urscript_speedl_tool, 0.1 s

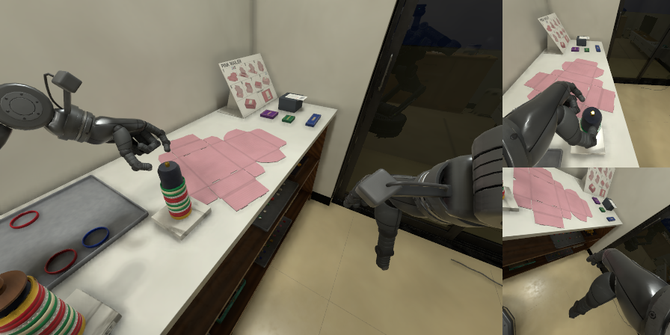R 193 289 215, 0 100 0, 0 0 100, 96, tips 15 -12 123, 21 106 124, 4 106 125, -13 107 122, -28 104 102. L -210 263 385, 61 78 -15, -24 0 -97, 38, tips 15 -10 116, 15 -83 116, 6 -44 74, -10 -40 66, -22 -39 59. Base. Camera 1266, 0 60 80, 100 0 0

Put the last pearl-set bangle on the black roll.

speedl(in_tool([-0.005, 0.002, 0.002, 0.00, 0.00, 0.00]), a=5) # right
rq_move(0) # right
set_thumb([0.000, 0.000, 0.000]) # right
set_index([0.000, 0.000, 0.000]) # right
set_middle([0.000, 0.000, 0.000]) # right
set_ring([0.000, 0.000, 0.000]) # right
set_little([0.000, 0.000, 0.000]) # right
speedl(in_tool([0.009, 0.118, -0.150, 0.10, -0.19, -0.20]), a=5) # left
rq_move(156) # left
set_thumb([0.000, 0.017, -0.002]) # left
set_index([0.000, -0.016, -0.004]) # left
set_middle([0.000, 0.010, 0.018]) # left
set_ring([0.008, -0.002, 0.010]) # left
set_little([0.004, 0.000, 0.010]) # left
set_base([0.000, 0.000, 0.00])
